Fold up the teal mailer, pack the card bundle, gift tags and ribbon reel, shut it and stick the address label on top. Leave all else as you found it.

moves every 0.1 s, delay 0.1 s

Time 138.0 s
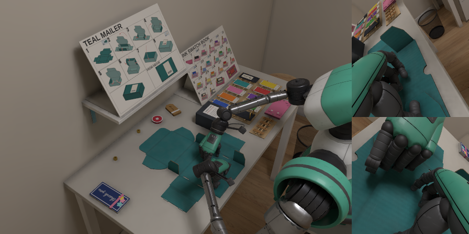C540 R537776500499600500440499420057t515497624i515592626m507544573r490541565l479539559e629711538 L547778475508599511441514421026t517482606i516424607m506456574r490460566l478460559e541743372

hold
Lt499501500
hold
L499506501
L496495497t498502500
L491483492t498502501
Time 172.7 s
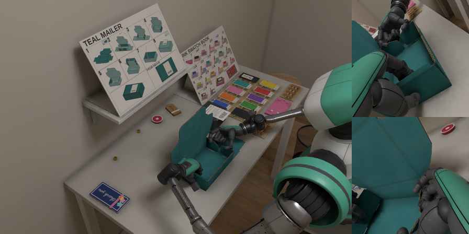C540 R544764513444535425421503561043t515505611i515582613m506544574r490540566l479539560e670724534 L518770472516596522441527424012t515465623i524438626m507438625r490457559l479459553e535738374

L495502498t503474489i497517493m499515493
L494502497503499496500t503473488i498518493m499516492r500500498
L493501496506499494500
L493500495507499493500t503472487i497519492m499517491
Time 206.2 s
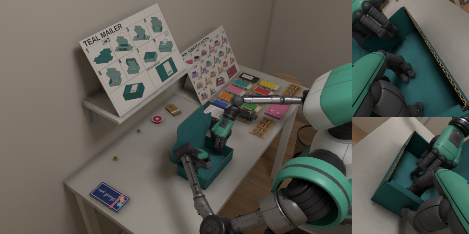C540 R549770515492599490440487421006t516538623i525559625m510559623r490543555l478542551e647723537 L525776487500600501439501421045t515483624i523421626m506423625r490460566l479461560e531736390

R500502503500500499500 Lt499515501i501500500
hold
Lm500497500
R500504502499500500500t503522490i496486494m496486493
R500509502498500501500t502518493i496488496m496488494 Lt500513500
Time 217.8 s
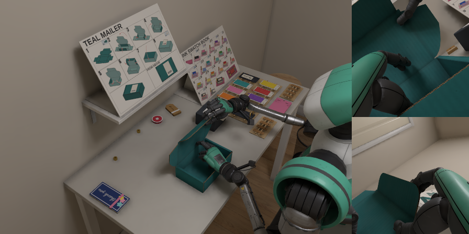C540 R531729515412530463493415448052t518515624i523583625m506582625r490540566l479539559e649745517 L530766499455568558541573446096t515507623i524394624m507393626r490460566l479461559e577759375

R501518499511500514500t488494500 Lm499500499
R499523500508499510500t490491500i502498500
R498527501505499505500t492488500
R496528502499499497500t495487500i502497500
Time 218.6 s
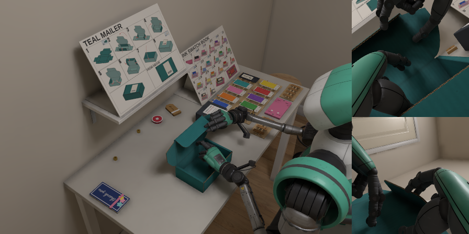C540 R532742514409522465503419441059t510509624i525580625m505585626r490540566l479539559e647749512 L530766499456568558541573446096t515507623i524394624m506393625r490460566l479461559e577759374

R501498502501499500500t505509500i498496500m501494499r500500498l500501499
R511483506503499502500t504519498i498492499m501490498r500500497l501500497e512496508
R522472514503500502500t503522498i498491499m500488498l501500497e522493512
R530474525498500497500t500496500i500506500m500498500r500500501l500500501e528490515
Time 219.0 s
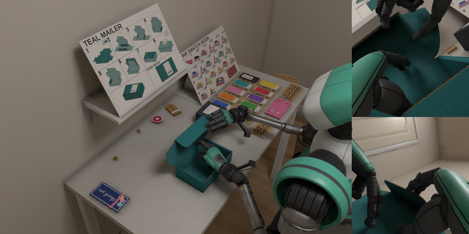C540 R535737515409521466505421439044t515519624i524575625m506582625r490540564l479539558e652748515 L530766499456568558541573446096t515507623i524394624m506393625r490460566l479461559e576759374

R532484532493500491500i500511501l500500502e528488515
R527493533489500487500i501510500m500506501e524487515
R518498529488500486500t500494500i500503500m500503500l500500501e517489512
R507502522488501486500m500501500e508494506
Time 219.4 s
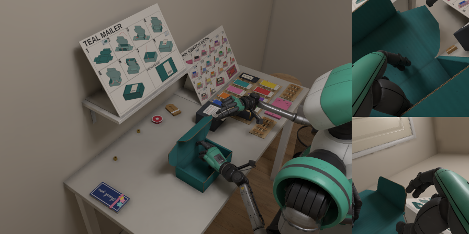C540 R548732527412529463493415448055t514512624i524583625m506582625r490540566l479539559e662743520 L530766499456568558541573445096t515507623i524394624m506393625r490460566l479461559e576759374

R500504517489502486500e503498502
R496506513489503485500e502497503
R494506512489504485500
R493506511489504485500
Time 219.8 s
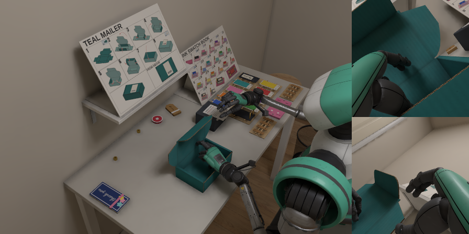C540 R548734533418541461474411463056t515511624i524583625m506582625r490540566l479539559e663741522 L530766499456568558541573445096t515507623i524394624m506393625r490460566l479461559e576759374

R493506511489503485500
R493506511489503485500
R493507510489504485500
R493507511489504485500
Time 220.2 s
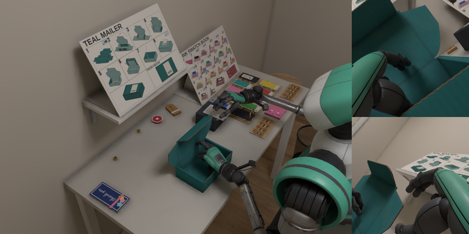C540 R546736537426551457454414479056t515511624i524583625m506582625r490540566l479539559e663737526 L530766499456568558541573446096t515507623i524394624m506393625r490460566l479461559e576759374

R493507511489504485500e501487512
R493506511489504486500e500486512
R493506511489504486500
R493506510489503485500
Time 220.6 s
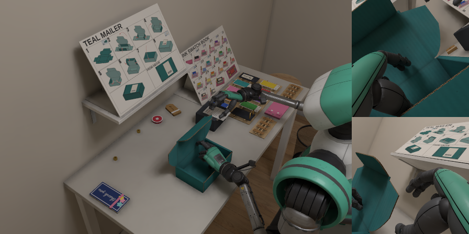C540 R544739542436559451434425497056t515511624i524583625m506582625r490540566l479539559e663732530 L530766499456568558541573445096t515507623i524394624m506393625r490460566l479461559e577758374

R493507510489503485500
R492507509489504485500
R492506508490504485500
R492506507490503485500
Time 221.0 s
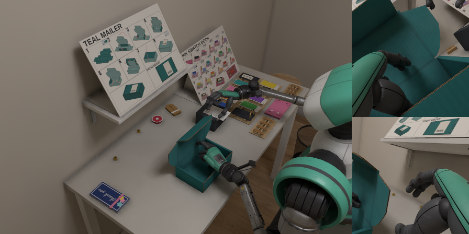C540 R542741544445562445421439510056t515511624i524583625m506582625r490540566l479539559e660727534 L530766499456568558541573445096t515507623i524394624m506393625r490460566l479461559e577758374

R491506506489503486500
R490506505489504485500
R490505504489504485500
R491505504489503485500
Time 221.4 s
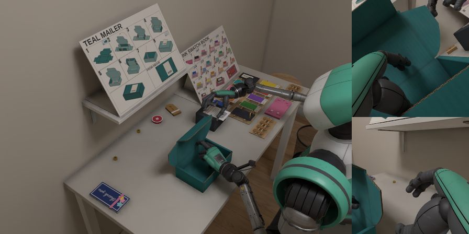C540 R539744546455564437411460522056t515511624i524583625m506582625r490540566l479539559e656723537 L530766499456568558541573445096t515507623i524394624m506393625r490460566l479461559e577758374

R490506503489503485500e487488507
R490506503490503485500e486488506
R491505504490504486500e486490504
R492505503491503488500e486493502
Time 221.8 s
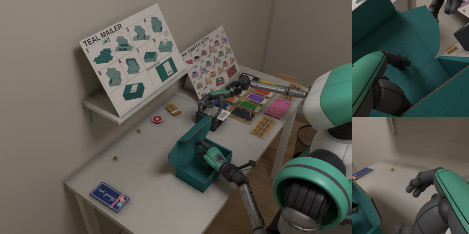C540 R536746547466561428406486532056t515511624i524583625m506582625r490540566l479539559e650719539 L530766499456568558541573445096t515507623i524394624m506393625r490460566l479461559e577758374

R493505502492502490500
R494504502494502492500
R495502502497501495500
hold
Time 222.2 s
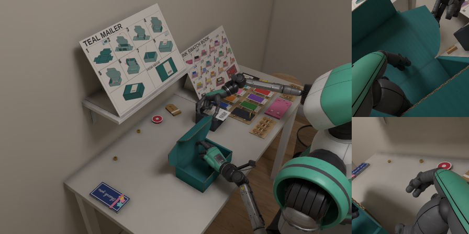C540 R534747547471557424406499535056t515511624i524583625m506582625r490540566l479539559e645717540 L530766499456568558541573445096t515507623i524394624m506393625r490460566l479461559e577758374

R499501501500500499500
hold
hold
hold
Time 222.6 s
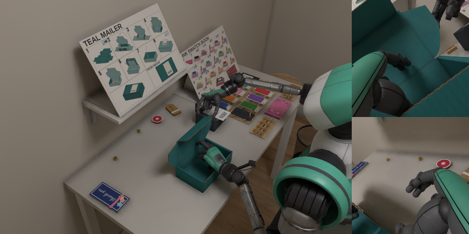C540 R534747547471558423406500535056t515511624i524583625m506582625r490540566l479539559e645717540 L530766499456568558541573445096t515507623i524394624m506393625r490460566l479461559e577758374

hold
R499501500
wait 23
R498501499t500501500
R491501490
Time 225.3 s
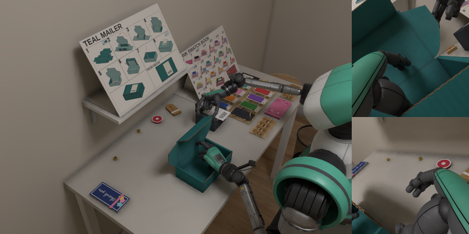C540 R534747547471558423406500535056t515511624i524583625m506582625r490540566l479539559e646717540 L530766499456568558541573445096t515507623i524394624m506393625r490460566l479461559e577758374

R483501480499500500500t501510500i500496500m500496500r500500499l500500499
R479501474t500502500i500498500m500498500r499500500l501500500
R481501474t500506500i500497500m500497500
R495501482t501515497i499491499m500492498r500500498l500500498
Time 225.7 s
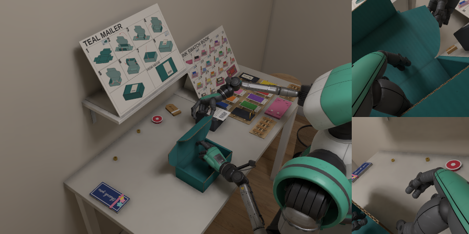C540 R527747537471557423406500535049t515516624i524580625m506580625r490540566l479539559e642718539 L530766499456568558541573445096t515507623i524394624m506393625r490460566l479461559e577758374

R509501489500501500500t500499500i500498500m500498500r500500501l500500501
R517502493500504500500l500500501e526496505
R517503491500505500500t499489501e528495505
R515504488500506500500t499492501e526495504
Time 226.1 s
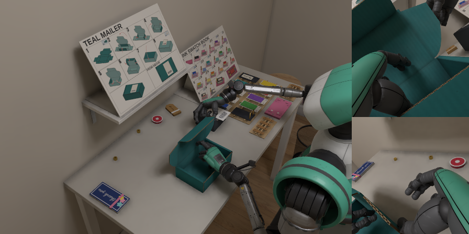C540 R532747533468557425408500539042t515521624i523578625m506578625r490540566l479539560e651717540 L531766499456568558541573446096t515507623i524394624m506395625r490460566l479461559e577758374

R512505485499506499500t500491501m500501500
R508504483499506499500t499490501
R504504481500506500500t500489501
R498502480500506500500t500490500 Lm500496500
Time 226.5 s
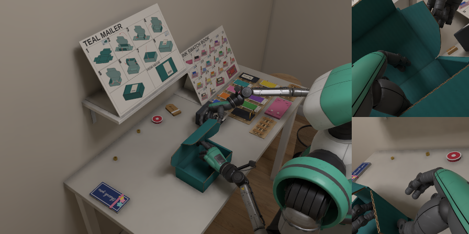C540 R535748525460557429413500549049t514514625i523578625m506578625r490540567l479539560e659715541 L531766499455568559541574446096t515507623i524394624m506396625r490460566l479461559e577759374

R491500482499505500500t501492500 Lm500495500
R486498486499503500500
R484498489t502498500 Lm500496500
R488499494500501499500t502501500
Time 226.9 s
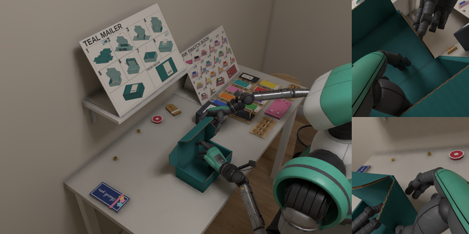C540 R531747520458557429414500552055t513509624i523578625m506579625r490540567l479539560e657714541 L530766499456568558541573446096t515507623i524394624m506393625r490460566l479461559e577759374

Rt503503500
Rt503504500
R499501501500500500500t503504500
Rt503505500
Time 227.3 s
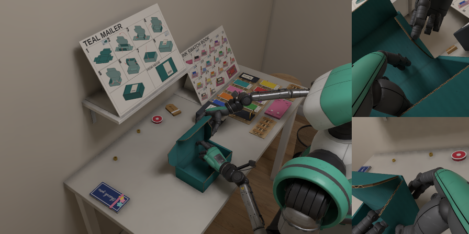C540 R530747519457557430415500552052t514511624i523578625m506579625r490540567l479539560e656714542 L530766499456568558541573446096t515507623i524394624m506392625r490460566l479461559e577759374

hold
Rt502503500i500498500m500498500 Lm500501500
R498503498t500506500i500495500m500495500 Lm500502500
R497505495
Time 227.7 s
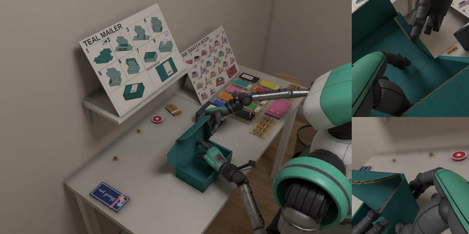C540 R530747519457557430415500552048t515513624i523576625m506577625r490540567l479539560e656714542 L530766499456568558541573445096t515507623i524394624m506392625r490460566l479461559e576759374

R495505495t500501500i500495500m500495500
R492503497i500495500m500495500 Lm500501500
R490502498t500498500i500495500
R491502498i500495500m500496500
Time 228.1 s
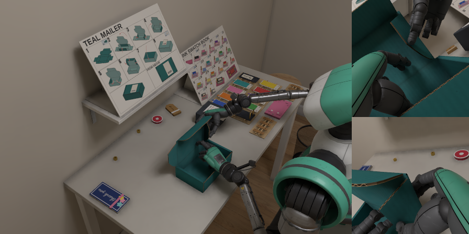C540 R528748517458557430415500552041t514514624i523570625m506570625r490540567l479539560e653715541 L530766499456568558541573446096t515507623i524394624m506393625r490460566l479461559e576759374

R493501499i500495500m500496500
R494501499i500495500m500496500
R494501499i500495500m500496500
Ri500495500m500496500
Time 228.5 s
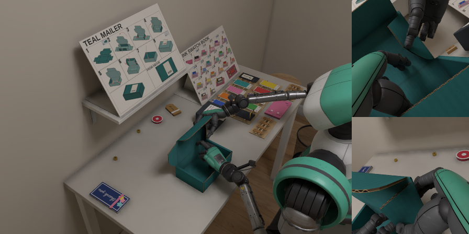C540 R526748516458557430415500552037t514513624i523564625m506566625r490540567l479539560e651716541 L530766499456568558541573445096t515507623i524394624m506394625r490460566l479461559e576759374

R496501501i500495500m500496500
R496501501i500495500m500495500
Ri500495500m500495500
Ri500495500m500495500
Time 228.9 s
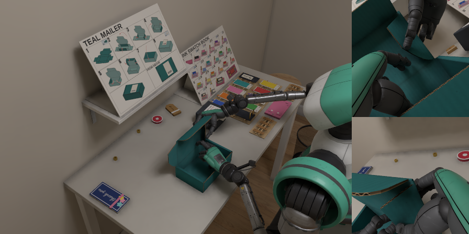C540 R525748516457557430415500552032t514513624i524558626m506560625r490540567l479539560e650716541 L530766499456568558541573445096t515507623i524394624m506394625r490460566l479461559e576759374

R498501501i500494500m500495500
Ri500499500m500495500
R498501501m500495500
Rm500495500
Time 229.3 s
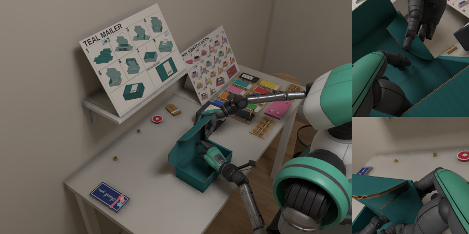C540 R525748516457557430415500552028t514512624i524556626m506554625r490540567l479539560e650716541 L530766499456568558541573445096t515507623i524394624m506394625r490460566l479461559e576759374

Rt501509500i499495499m500499499r500500499
Rt502521498i498490497m500495497r500500497l500500498
Rt503531494i497486495m499490494l501500497
Rt503529492i497486493m499488493r500500497
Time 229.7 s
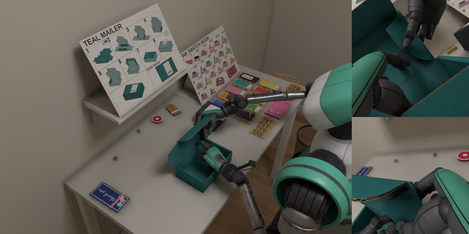C540 R524748516457557430415500552010t515526624i523551625m506551624r490540564l478539558e650716541 L530766499456568558541573446096t515507623i524394624m507394625r490460566l479461559e576759374

Rt502522493i497485493m499487493r500500497l501501497
Rt501515495i497485494m499487494r500500497
Rt500513497i497488496m499489496l500500498 Lm499499500
Rt500506498i499495498m501496498r500500501l500499500
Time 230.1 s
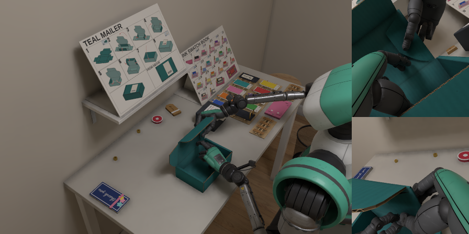C540 R524748516457557430415500552003t515530623i521548625m505547623r490540561l479540555e650716541 L530766499456568558541573446096t515507623i524394624m507395625r490460566l479461559e577759374

R501501502t501501499i502502500m500502499l500500501 Lm499498500
R502501502t501500499i501505500m500503499l500500502
R503501502t500499499i501504500m500503499
R504501503t500499500i500502499m500502499 Lm499498500
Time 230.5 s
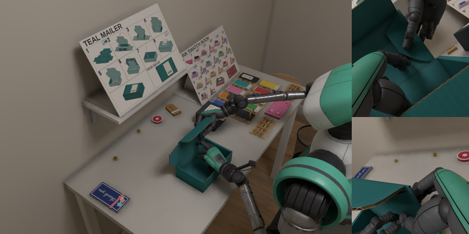C540 R525748516457557430415500552011t515527623i522553625m506552624r490540563l478539557e651716541 L530766499456568558541573446096t515507623i524394624m506394625r490460566l479461559e577759374

R505501505t500497500i500503499m500504499
R508501507t500489501i501516500m500516500r500500502l501500501
R511501509t500481501i501522499m500525500l500500502
R513501510t500474500i501529499m499530500r500500502 Lm500498499
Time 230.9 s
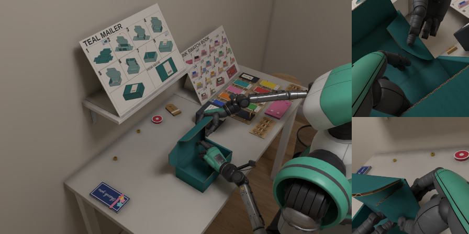C540 R529748519457557430415500552035t515517624i523567625m507567624r490540564l479539558e655715541 L530766499456568558541573446096t515507623i524394624m506394626r490460566l479461559e577759374

R514501512t500473499i500524500m499523501r500500502 L497509501
R515501516t500482500i500518501m500518501l501500501e515493502 L497502496501500501500
R517501520t500488499i500512501m500515501 L496494490501501501500m500499500
R520500522i500512501m500516501 L497484487499501500500m500500501
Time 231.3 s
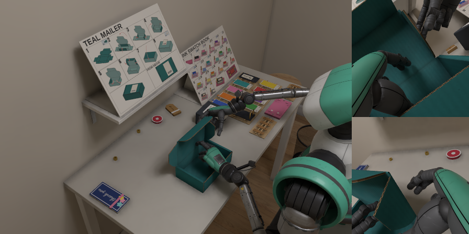C540 R536749526457557430415500552092t515489623i524595625m506597625r490540566l479539559e661713542 L529765497456568558541573445096t518514621i524394624m506392625r490460566l479461559e575758372

R524499521i500509500m500512500 L500477488496500497500t499505498m500501500
R530497517504496500500i500506499 L502475490494500495500t498499501m500502500
R533495513509492499500i500504499 L502477492493500495500t497497502
R524496508509492499500 L502485494494500496500
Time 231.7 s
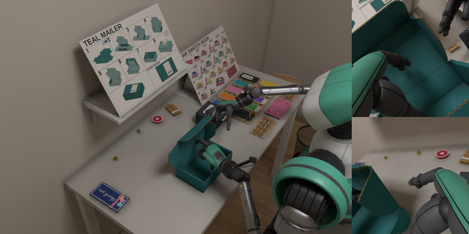C540 R549747533462563432412497547096t515488623i524602626m506606625r490540566l479539559e670710541 L530755492461576552545565439096t516514622i524394624m506394625r490460566l479461559e566756369

R510498503 Lt499498501
L500499500
hold
hold
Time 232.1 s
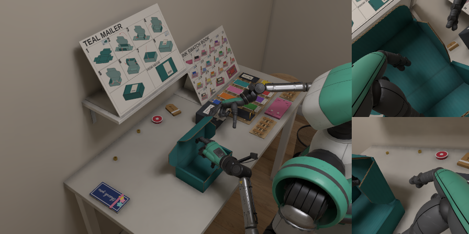C540 R550747533464565433410497544096t515488623i524604625m506606625r490540566l479539559e672709541 L530755492462577551546564438096t515513622i524394624m506394625r490460566l479461559e565755370

hold
R501500500 L501500499
R501500499
R501500499
hold
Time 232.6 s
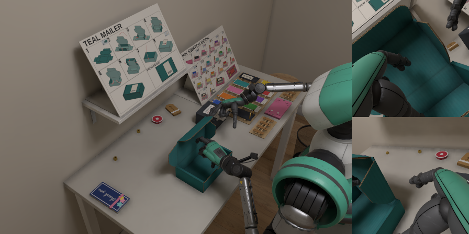C540 R550747533464565433410497544096t515488623i524604625m506606625r490540566l479539559e672709541 L530755492462577551546564438096t515513623i524394624m506394625r490460566l479461559e565755369

hold
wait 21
R508499494506501503500 L495496489498503493500t500492502i500508502m500505501
R515499488513502506500 L490492477496505486500t500487502i500514502m500510501e468480476
R518499483516502508500 L488489470495507483500t500485501i500515501m500512500
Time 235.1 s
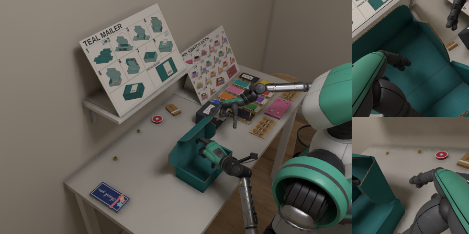C540 R552747532462567437411492545096t515488623i524604625m506606625r490540566l479539559e677706540 L529754489468580550548560436096t515510623i524398625m506396625r490460566l479461559e559752365

R518499483516502508500 L489489471495507483500i500511500m500511500
R516500486514501507500 L489492475496506484500t500494500i500510499m500511499
R514500489511501506500 L488494480497505486500i500511500m500512500
R512500489510501505500 L488496482498504488500t500499498i500505500m500512500
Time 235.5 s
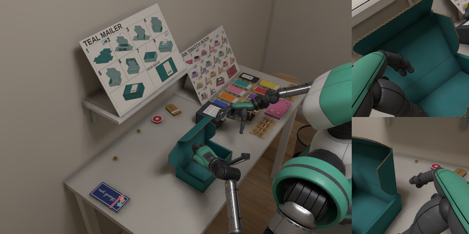C540 R559747526453575454414472543096t515488623i524604625m506606625r490540566l479539559e685698538 L526751478492588547554544428067t515495626i524414625m506411625r490460566l479461559e547740354

R510500489509501505500 L488497484499503489500t500493499i500505500m500505500
R508500489509501504500 L488499485499503490500t500489500i500503500m500505500
R507500489508501504500 L487500487499503490500t500495500i500504500
R506500489509501504500 L485501486499502489500t499500500i500501500m500501500
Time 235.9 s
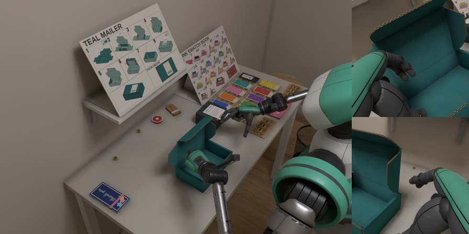C540 R563747522447577464417461540096t515488623i524604625m506606625r490540566l479539559e690698536 L521750471507589545556534424053t515488624i524421625m506420625r490460566l479461559e541730347

R504501484511502506500 L481501481500503486500t500497500m500501500
R499500480514504508500e508529488 L477500477500504483500t500487499i499506499m500506499r500500499l500500499
R493498478515507509500 L471499477500504481500t500499500i499500500m500501500l500501500
R487497476515507509500 L468499480501504481500t499500500i500499500r499500500
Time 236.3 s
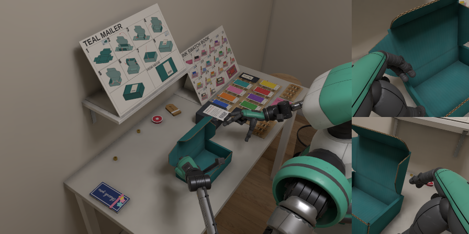C540 R563747516439576480423447536096t515488623i524604625m506606625r490540566l479539559e693709531 L514751463528586543558521421042t515482624i523424625m506424625r490460566l479461559e537718341

R484499474514507508500 L466498484502505481500t500504500r500500501l500500501
R482499474514507508500 L465497488503505481500t500501500
R482499473514507509500 L462496495504505482500
R482499472514508508500e481552461 L461496506504504483500
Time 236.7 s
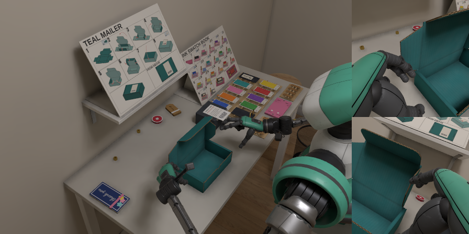C540 R556746506429570502434432531096t515488623i524604625m506606625r490540566l479539559e687733519 L500750457552574543557508418047t515485624i524422625m506422625r490460566l479461560e534722348

R478500469513509507500e473549458 L462497524503502487500
R472500467513509505500 L464497536502500491500
R465501466511509502500 L468498537502500494500
R460504470507508499500 L474499531501500495500
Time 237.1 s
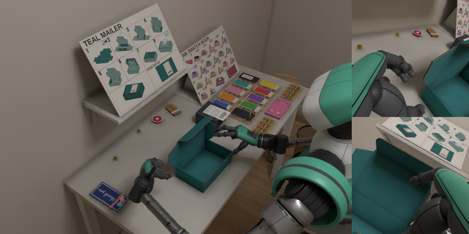C540 R545746494425561524444421525096t515488623i524604625m506606625r490540566l479539559e673752501 L485747467566561544555502416048t515485624i524422625m506422625r490460566l479461560e526726371

R458512483502505495500 L481500522501499497500
R462523498499501494500 L488500514500499498500
R473537507498500495500e479502500 L495500507
R484542510498500496500e491500501
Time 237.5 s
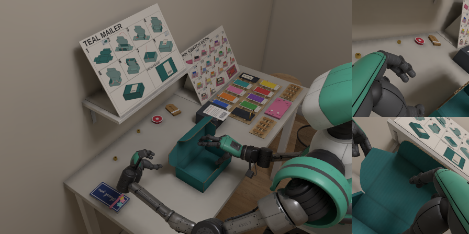C540 R529753489430565531440424526096t515488623i524604625m506606625r490540566l479539559e657757494 L478747476569557545554500416048t515485624i524422625m506422625r490460566l479461560e523724383

R493531508498499498500
R497517504
R498511503
R498509503
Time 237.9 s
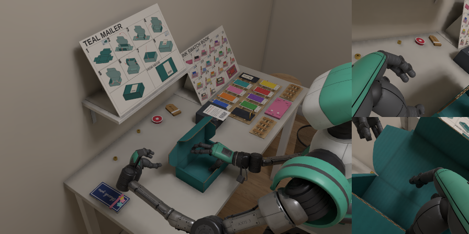C540 R526764492432567529438426527096t515488623i524604625m506606625r490540566l479539559e656757494 L478747476569557545555500416048t515485624i524422625m506422625r490460566l479461560e523724382

R498509503
R498511503
R497511503
L498501501
